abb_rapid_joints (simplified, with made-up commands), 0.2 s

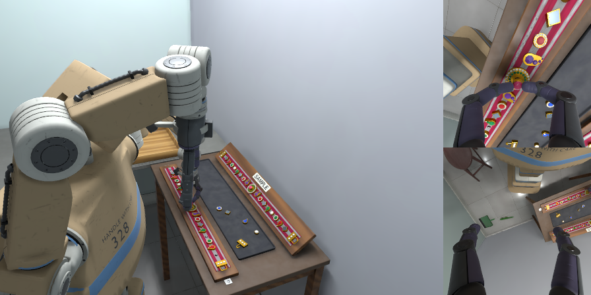R joints 170 1 -146 75 51 99 174, 280 -99 540, 0 0 -100, 0 100 0, 126, tips 0 -74 146, 0 74 147. L joints 100 88 -125 129 -69 -16 2, 202 452 44, 0 0 -100, 57 82 0, 12, tips 0 15 130, 0 -13 131. Torso joints 522. Base. Camera 357 -689 947, -3 87 -49, 100 4 2
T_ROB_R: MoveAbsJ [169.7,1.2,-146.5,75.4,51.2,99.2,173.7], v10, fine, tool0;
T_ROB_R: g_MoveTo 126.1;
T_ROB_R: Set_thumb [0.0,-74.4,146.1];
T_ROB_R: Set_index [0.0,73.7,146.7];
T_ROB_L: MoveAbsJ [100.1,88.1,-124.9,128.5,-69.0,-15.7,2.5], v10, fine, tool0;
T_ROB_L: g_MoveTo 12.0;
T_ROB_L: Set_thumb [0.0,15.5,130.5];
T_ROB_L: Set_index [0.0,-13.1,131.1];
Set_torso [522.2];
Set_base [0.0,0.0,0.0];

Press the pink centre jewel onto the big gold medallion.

T_ROB_L: MoveAbsJ [99.8,87.7,-125.1,128.3,-68.6,-15.8,2.5], v10, fine, tool0;
T_ROB_L: g_MoveTo 0.0;
T_ROB_L: Set_thumb [0.0,6.2,124.8];
T_ROB_L: Set_index [0.0,0.5,123.4];
Set_base [0.0,0.1,0.0];
